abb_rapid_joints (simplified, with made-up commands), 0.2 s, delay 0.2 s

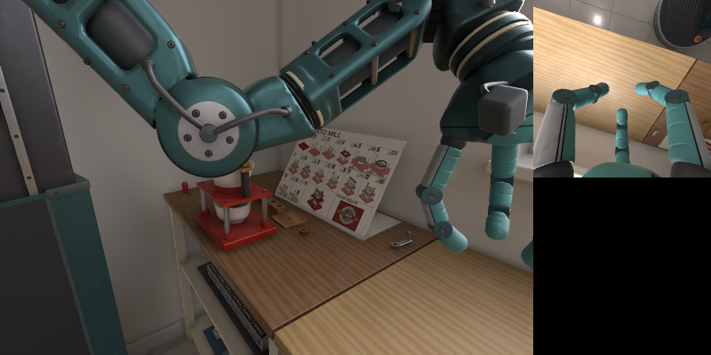R joints -49 31 93 -49 -106 -120, 454 288 281, 13 -4 -99, -84 52 -13, 45, tips 0 -31 152, 27 16 152, -27 15 152. Torso joints 800. Base. Camera 437 -25 420, -61 73 -32, 77 64 -1
MoveAbsJ [-49.2,31.1,93.3,-48.5,-105.6,-120.4], v10, fine, tool0;
g_MoveTo 45.5;
Set_thumb [0.0,-31.2,152.3];
Set_index [26.9,15.5,152.5];
Set_middle [-26.7,15.4,152.1];
Set_torso [800.1];
Set_base [0.0,0.0,0.0];

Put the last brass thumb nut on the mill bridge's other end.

MoveAbsJ [-49.2,31.1,93.0,-48.5,-105.5,-120.2], v300, fine, tool0;
g_MoveTo 45.6;
Set_thumb [0.0,-31.9,151.8];
Set_index [26.9,15.3,152.5];
Set_middle [-26.3,15.4,152.3];
Set_base [9.3,0.8,8.7];
